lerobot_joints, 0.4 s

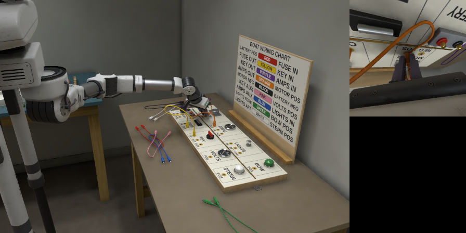R joints -62 81 94 69 123 56 133, 910 351 53, 52 29 -80, -50 87 0, 11. Torso joints 654. Base. Camera 351 -925 700, 27 86 -43, 95 -30 -1
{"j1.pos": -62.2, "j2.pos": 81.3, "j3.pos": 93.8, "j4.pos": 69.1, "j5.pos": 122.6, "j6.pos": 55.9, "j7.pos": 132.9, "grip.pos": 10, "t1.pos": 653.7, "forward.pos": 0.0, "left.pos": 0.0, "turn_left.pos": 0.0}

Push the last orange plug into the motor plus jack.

{"j1.pos": -61.7, "j2.pos": 80.5, "j3.pos": 94.2, "j4.pos": 67.9, "j5.pos": 122.3, "j6.pos": 55.3, "j7.pos": 133.5, "grip.pos": 0, "t1.pos": 653.1, "forward.pos": 0.0, "left.pos": -0.1, "turn_left.pos": 0.0}
